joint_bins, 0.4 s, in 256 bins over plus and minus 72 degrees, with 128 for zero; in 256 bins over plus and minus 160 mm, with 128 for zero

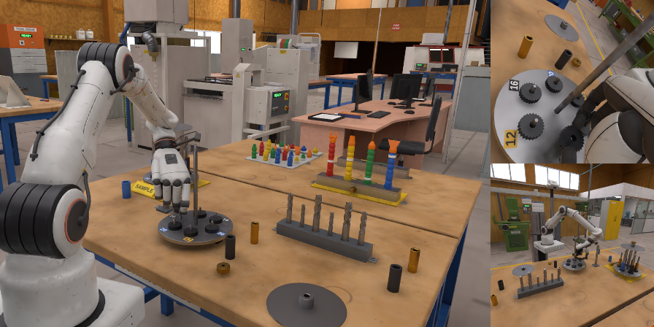R joints -12 43 78 -53 113 120, 598 35 56, 0 -1 -100, -77 -64 1, 18, tips 24 39 154, 24 93 156, 9 64 89, -14 61 79, -31 59 72. Torso joints 496. Base. Camera -402 -498 539, 91 30 -28, 32 -95 3

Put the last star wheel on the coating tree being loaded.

128 129 129 129 126 130 5 128 128 128 128 128 128 128 128 128 128 128 128 128 128 128 128 128 128 128
